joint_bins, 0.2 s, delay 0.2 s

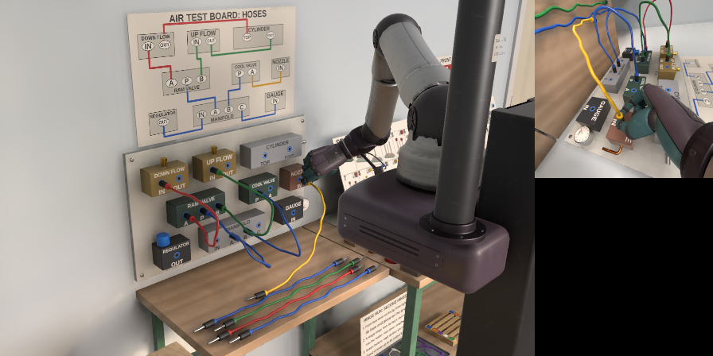R joints 39 74 -4 67 -107 -65 -16, 618 -255 1050, 72 0 -70, 0 100 0, 2, tips 15 34 124, 16 58 126, 6 44 67, -10 40 60, -21 40 54. Torso joints 965. Base. Camera -405 790 1604, 71 -61 -35, -66 -75 0

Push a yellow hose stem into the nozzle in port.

126 131 128 121 128 128 133 1 128 131 126 129 125 126 128 128 128 128 128 128 128 128 128 128 128 128 128
